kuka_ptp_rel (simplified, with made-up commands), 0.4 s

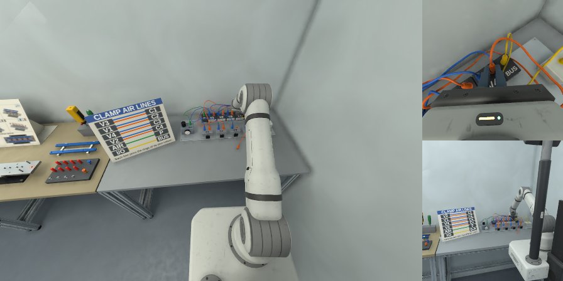R joints 3 57 77 -83 18 100, 848 -114 95, 63 -35 -69, -48 -88 0, 12. Torso joints 528. Base. Camera 2 147 755, 65 -3 -76, -4 -100 0

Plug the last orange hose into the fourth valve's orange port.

PTP_REL {A1 1.30, A2 -0.86, A3 2.03, A4 -4.35, A5 -1.00, A6 3.59}
GRIP(0.0)
